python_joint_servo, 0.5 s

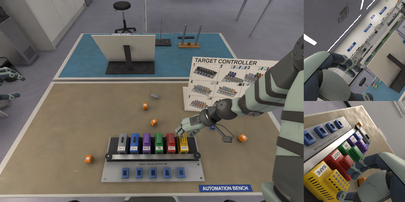R joints 136 7 -14 126 -43 -16 -96, 365 -144 948, 2 3 -100, -2 100 3, 31, tips 14 17 104, 21 60 105, 9 60 104, -8 35 50. L joints 170 29 -67 117 -78 -8 -59, 422 420 1182, 61 -22 -76, -71 27 -65, 41, tips 12 -12 104, 20 -66 105, 5 -66 105, -8 -34 55. Torso joints 767. Base. Head 0 53. Camera 128 2 1492, 61 0 -80, 0 -100 0
right.servo_j([2.376, 0.125, -0.236, 2.196, -0.758, -0.283, -1.682])
right.gripper.move(0.031)
right.move_thumb(0.014, 0.017, 0.104)
right.move_index(0.021, 0.060, 0.105)
right.move_middle(0.009, 0.060, 0.104)
right.move_ring(-0.008, 0.035, 0.050)
left.servo_j([2.968, 0.514, -1.163, 2.044, -1.358, -0.136, -1.033])
left.gripper.move(0.041)
left.move_thumb(0.012, -0.012, 0.104)
left.move_index(0.020, -0.066, 0.105)
left.move_middle(0.005, -0.066, 0.105)
left.move_ring(-0.008, -0.034, 0.055)
torso.move(0.767)
base.move(0.000, 0.000, 0.000)
head.move(-0.002, 0.918)

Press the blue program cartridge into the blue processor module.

right.servo_j([2.381, 0.326, -0.392, 1.906, -0.793, -0.551, -1.617])
right.gripper.move(0.041)
right.move_thumb(0.012, 0.012, 0.104)
right.move_index(0.019, 0.066, 0.105)
right.move_middle(0.005, 0.067, 0.105)
right.move_ring(-0.008, 0.034, 0.055)
left.servo_j([2.968, 0.516, -1.163, 2.042, -1.358, -0.136, -1.032])
left.gripper.move(0.042)
